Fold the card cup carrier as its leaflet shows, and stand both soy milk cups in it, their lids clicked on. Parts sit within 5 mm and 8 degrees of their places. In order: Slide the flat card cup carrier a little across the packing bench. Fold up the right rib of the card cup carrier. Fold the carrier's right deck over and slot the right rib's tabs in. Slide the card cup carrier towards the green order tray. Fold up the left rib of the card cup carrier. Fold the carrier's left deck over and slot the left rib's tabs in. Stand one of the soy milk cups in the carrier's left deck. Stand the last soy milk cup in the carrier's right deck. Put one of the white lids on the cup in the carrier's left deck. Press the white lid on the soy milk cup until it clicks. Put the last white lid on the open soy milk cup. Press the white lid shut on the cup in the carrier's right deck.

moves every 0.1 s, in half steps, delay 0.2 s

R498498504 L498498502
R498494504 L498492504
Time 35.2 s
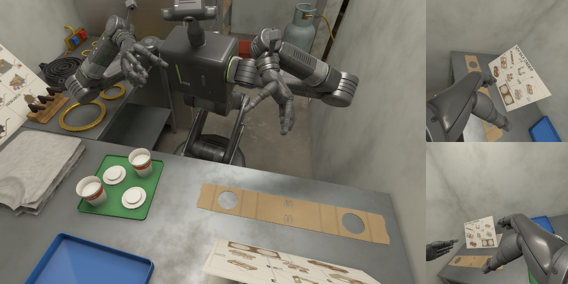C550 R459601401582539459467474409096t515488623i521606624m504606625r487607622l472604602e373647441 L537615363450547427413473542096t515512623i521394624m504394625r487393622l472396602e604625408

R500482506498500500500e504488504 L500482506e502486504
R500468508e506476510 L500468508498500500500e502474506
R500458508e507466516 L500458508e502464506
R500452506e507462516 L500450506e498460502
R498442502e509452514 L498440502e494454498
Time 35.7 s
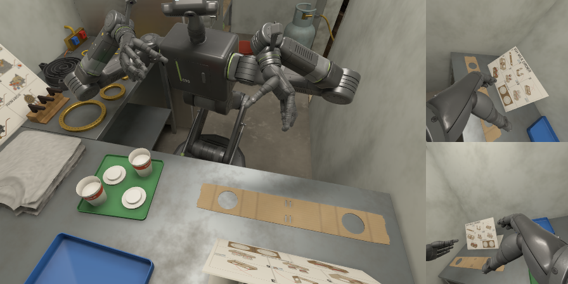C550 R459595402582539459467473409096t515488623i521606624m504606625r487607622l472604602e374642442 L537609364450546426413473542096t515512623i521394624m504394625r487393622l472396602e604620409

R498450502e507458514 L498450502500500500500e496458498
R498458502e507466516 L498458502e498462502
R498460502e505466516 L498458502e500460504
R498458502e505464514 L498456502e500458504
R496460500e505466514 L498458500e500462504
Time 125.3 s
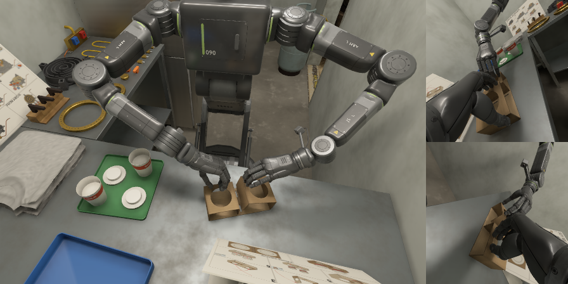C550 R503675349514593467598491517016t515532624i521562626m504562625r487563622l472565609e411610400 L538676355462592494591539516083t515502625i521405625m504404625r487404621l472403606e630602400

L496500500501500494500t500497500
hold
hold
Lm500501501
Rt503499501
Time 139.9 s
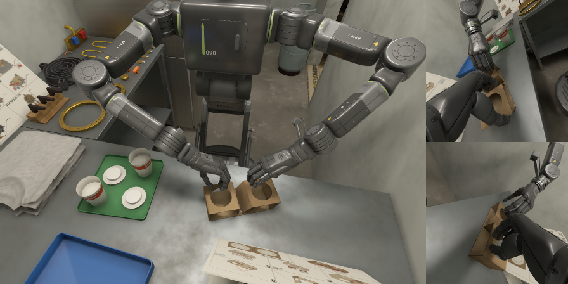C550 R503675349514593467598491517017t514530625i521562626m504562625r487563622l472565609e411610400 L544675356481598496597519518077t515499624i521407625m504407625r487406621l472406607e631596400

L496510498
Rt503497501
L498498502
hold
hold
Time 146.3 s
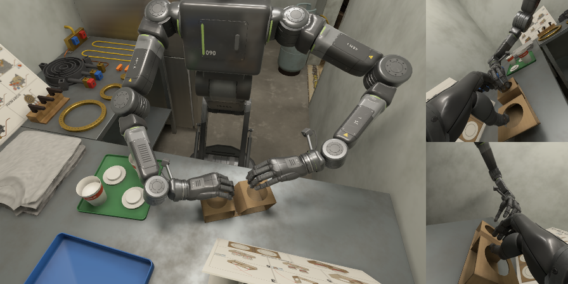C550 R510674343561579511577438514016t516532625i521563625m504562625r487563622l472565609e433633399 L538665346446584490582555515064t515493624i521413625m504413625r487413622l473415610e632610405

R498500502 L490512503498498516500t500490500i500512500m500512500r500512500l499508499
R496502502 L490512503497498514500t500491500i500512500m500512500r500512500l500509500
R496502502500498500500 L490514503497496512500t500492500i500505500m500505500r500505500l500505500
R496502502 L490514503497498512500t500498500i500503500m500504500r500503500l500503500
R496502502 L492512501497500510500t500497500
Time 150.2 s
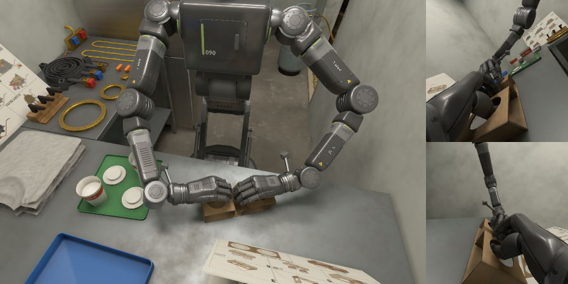C550 R509679343561578512576437516016t516532625i521563625m504562625r487563622l472565609e437634398 L524684344431571486569571514024t515473624i521434625m504434625r487433622l472431609e619632402

Lt500497500i500504500m500505500r500505500l500505500
Rm500497500 Lt500497500i500504500m500505500r500505500l500505500
Lt500497500i500505500m500505500r500505500l500505500
Lt500496500i500505500m500505500r500505500l500505500
Lt500496500i500505500m500505500r500505500l500505500
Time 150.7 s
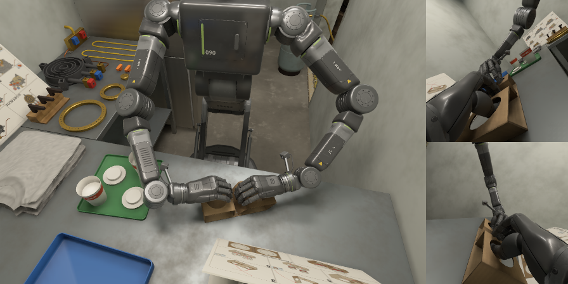C550 R509679343561578512576437516016t516532625i521563625m504562625r487563622l472565609e437634398 L524684344431571486569571514011t515467624i521441625m504442625r487442622l472440609e619632402

Lt500496500i500505500m500505500r500505500l500505500
Rm501497499 Lt500496500i500505500m500501500r500501500l500501500
Lt500496500i500504500l500499500
Lt500495499i500503499m500503499r500502499l501502499
L500500500t501483493i499510495m500507497r501504498
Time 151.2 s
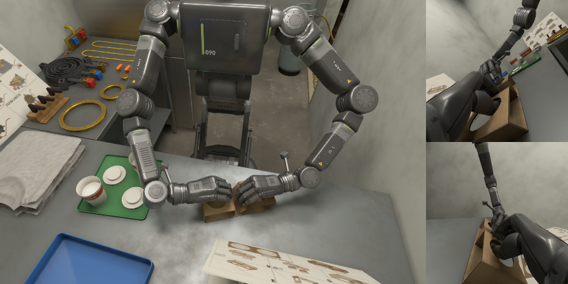C550 R509679343561578512576437516016t516532625i521563625m504563625r487563622l472565609e437634398 L524684344431571486569571514001t515462624i521447626m504446626r487446622l472443610e619632402

Lt503472486i499517492m501510495r501506498
Lt504469483i499518491m501511494r501506498
R498510504m500496500
R498512504 Lt503469484i495518491
R498514502m500495500 L502500500500498502500m501511495
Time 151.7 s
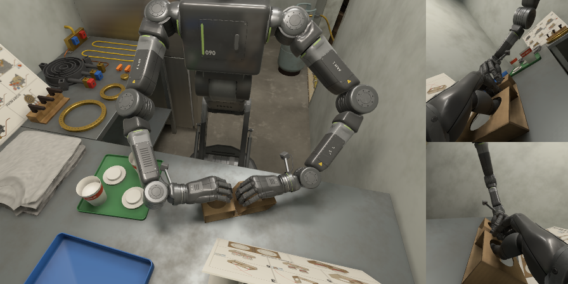C550 R509679343561578512576437516016t516532625i521563625m504563625r487563622l472565609e437634398 L524684344431571486569571514000t515460623i520448625m504448625r488447622l472444609e619632402

R500516504
R500518504m500494499
R500520504
R500522504
Rm500493499
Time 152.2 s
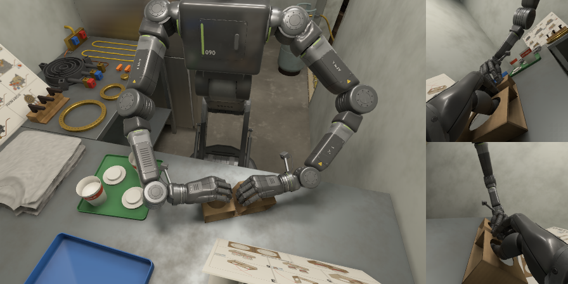C550 R508679343562577512576437516017t516532625i521563625m504564626r487563622l472565609e438634398 L524684344430570485569571514000t515460623i519448625m503448626r487447622l472444609e619633402

R500524504i499499500m500492499
R502526504
hold
Rm500491499 Lm502511494r501506497l500502499
Ri500498500
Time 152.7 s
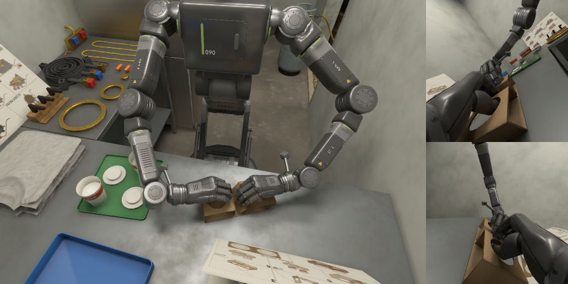C550 R508679343563577512575436516017t516532625i521563626m504564625r487563622l472565609e438634398 L524684344431570485569571514000t515460623i519448625m504448626r488447622l471444609e619633402

Rm500490498
Ri500498499
Rm500489498
R500526502501500508500
hold
R500528502i501499500m500489498
Ri501498500m500488498
L502498498
R500530502 L502496500
R500532502 L502492500
R502534502m501487498 L502488500
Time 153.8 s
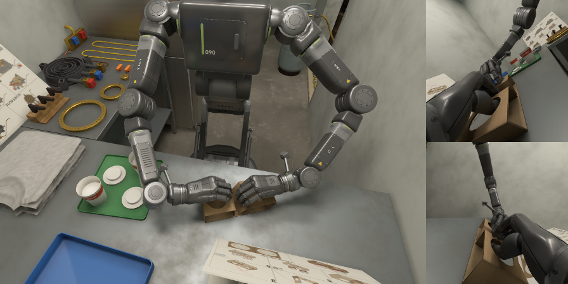C550 R508679343563577512575436517017t516532625i522562626m504564625r487563622l472565609e438634398 L524684344431570485569571514000t515460623i519448625m504448626r488447622l471444609e619633402

Ri499498499 L502486500
R500536502 L502490498
L500492498
R500538504 L500494498
Ri500499500m500487497 L500496498
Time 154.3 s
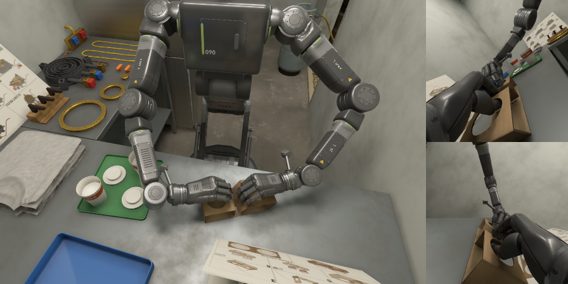C550 R509679343563577512575436517016t516531625i521562625m504564626r487563622l472565609e439634398 L524682345430570485569571514000t515460623i519448625m504448625r488447622l471445609e620631403

Rm500486497
hold
R500538502503500510500 Lt505470485r500505498
hold
Ri500499500
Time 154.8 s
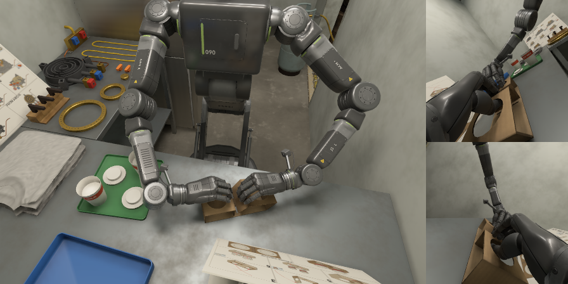C550 R509679343563576512575436517016t516532625i521562625m504563625r487563622l472565609e439634398 L524681345430570485569571514000t515460623i519448625m504448625r488447622l471445609e621631402

hold
R500536504m500485497 L502498498
R500534504i501500500 L506494499
R500530502 L510486501500498502500
R500526502m500485496 L514478501500498504500
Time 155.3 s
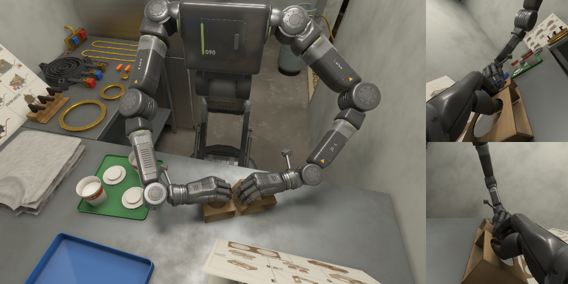C550 R509679343563577512575436517016t516531625i521562625m504563626r487563622l472565609e439634398 L524680345430570485569571514000t515460623i519448625m504448625r487447622l471445609e621631403

R500520502 L516474502501500506500
R500516502i499500500m501486496 L518472502
R498514500 L518476502502498504500
R498514500 L514482501
R496514500 L508490499
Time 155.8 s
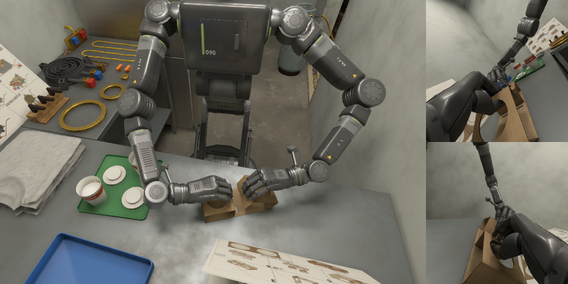C550 R509678343562578512576437517015t516531625i521562625m504560626r487563622l472565609e438634398 L529674346427567485566574513000t515460623i519448625m504448625r487447622l471443609e625628405

Rm501490496 L502494498500498500500
L500498498
R496514502m501491496
Rm500491496
Rm500492496 L500500498502498500500
L502496498
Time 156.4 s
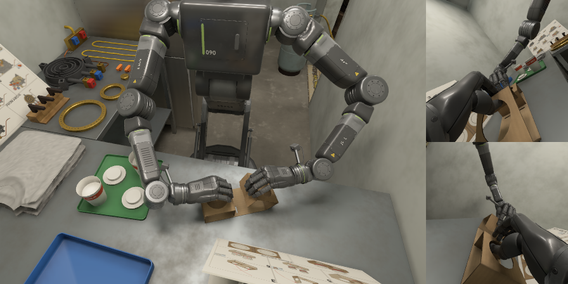C550 R509678343561578512576437517014t515531625i521562625m505560625r487563622l472565609e438634398 L530673346427566485565575513000t515460623i519448625m504448625r486447622l471443609e626627406

Rm500493497 L504492500
L510486501
L516482502502498498500
L520478502
Rm501493498 L524478504502498496500
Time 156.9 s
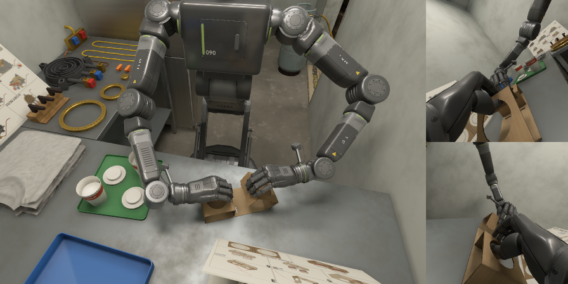C550 R509678343561578512576438516015t515531625i521562625m504561625r487563622l472565609e438634398 L532671346427567485565575513000t515460623i519448625m504448625r487447622l471443609e628625407

L522480504504496496500
Rm501493498 L516484502504498496500
Rm500494498 L510490499
L504494500502498498500
hold
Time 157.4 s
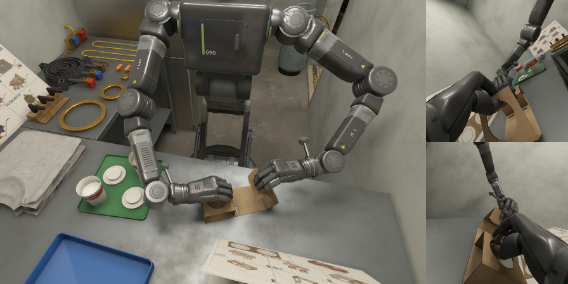C550 R509679343561578512576438516015t515531625i521562625m504561625r487563622l472565609e438634398 L537666347429569485567573514000t515461624i519448625m504448625r487447622l471443609e632620409

hold
hold
L506498499
L512496501500498502500
Rm500494498 L520492504
L527490505500498502500
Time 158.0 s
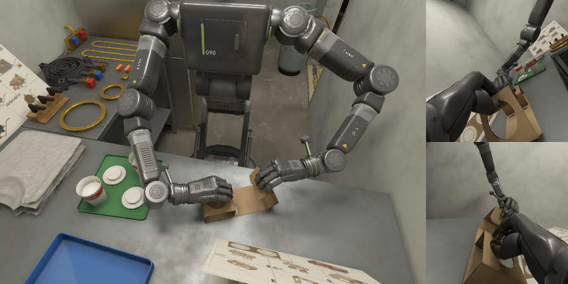C550 R509679343561578512576438516015t515531625i521562625m504562625r487563622l472565609e438634398 L538666347429569485567573514000t515461624i519448625m504448625r487447622l471443609e632620410

L524490504502498504500
Rm501494499 L516494502
hold
hold
hold
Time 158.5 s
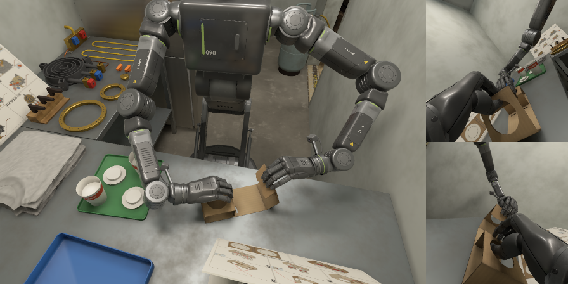C550 R509679343561578512577438516016t515531625i521562625m504562625r487563622l472565609e437634398 L543664349427566484565575514000t515461624i519448625m504448625r487447622l471443609e634619413

Rm500494499
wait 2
Lt502484494i500509497m500505498r501503499l500502500
L500498500t499500500i500501500m500501500r500501500l500500501
Lt500501500i500499500m500499500r500499500l500499500
L500498500500498500500t500500499i500498500m500498500r500498500
Lt500500499i500498499m500497499r500497500l500497499
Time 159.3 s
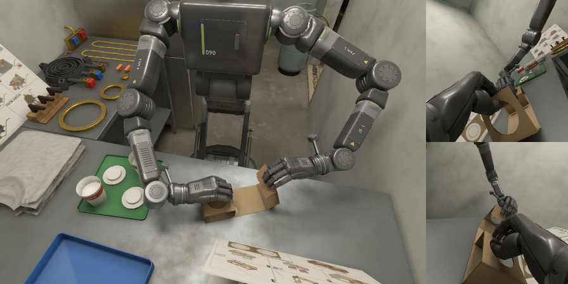C550 R509679343561578512577438516016t515531625i521562625m504562625r487563622l472565609e437634398 L543664348427567484565575514002t514464624i519448625m504447626r487446622l472443610e635618413

Lt500501500i500497500m500497500r500497500l500496500
Lt500508500i500489500m500491500r500492499l501493500
Lt501515500i501482500m500484500r501487499l501490500
Lt501518500i501481500m500485499r501483500l500487500
Lt500518500i501483500m500483500r501483500l500485500
